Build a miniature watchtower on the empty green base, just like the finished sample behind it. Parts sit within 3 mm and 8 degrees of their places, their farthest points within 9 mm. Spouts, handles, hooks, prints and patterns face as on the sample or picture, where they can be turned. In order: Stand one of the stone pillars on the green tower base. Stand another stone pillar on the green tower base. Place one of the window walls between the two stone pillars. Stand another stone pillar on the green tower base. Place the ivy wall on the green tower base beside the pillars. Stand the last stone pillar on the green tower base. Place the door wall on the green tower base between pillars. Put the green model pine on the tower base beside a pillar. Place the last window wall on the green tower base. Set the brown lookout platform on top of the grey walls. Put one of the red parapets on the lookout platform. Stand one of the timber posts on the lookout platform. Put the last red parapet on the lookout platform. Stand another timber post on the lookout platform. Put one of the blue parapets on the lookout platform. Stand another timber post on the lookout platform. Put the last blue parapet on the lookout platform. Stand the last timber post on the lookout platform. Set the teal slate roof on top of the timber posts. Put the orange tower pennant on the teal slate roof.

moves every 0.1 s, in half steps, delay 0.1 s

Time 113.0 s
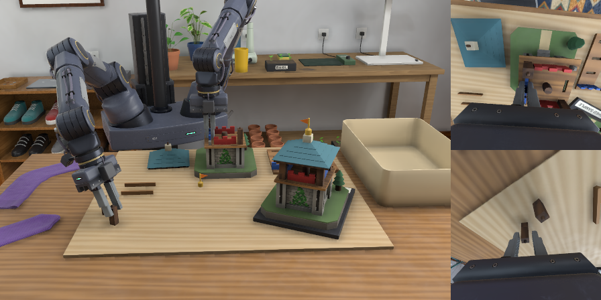C523 R432638481531594486540500591026e389559559 L488620561500600497600500502005e514527627

L501518504
L501508504
L501506504
hold
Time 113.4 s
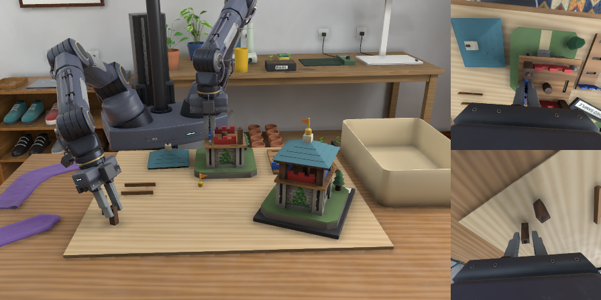C523 R432639481531594486540500591026e389559559 L488620561500600497600500502005e514527628

hold
L501506504
R499500503500500500474 L501506504502500499511
hold
hold
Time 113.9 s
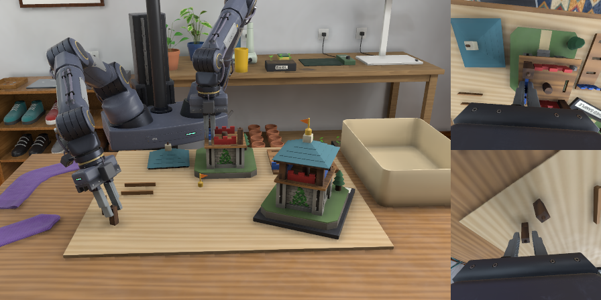C523 R432638481531594486540500591026e389559559 L488620561500600497600500502005e514527628

R501502502
hold
hold
R502500503 L499498503
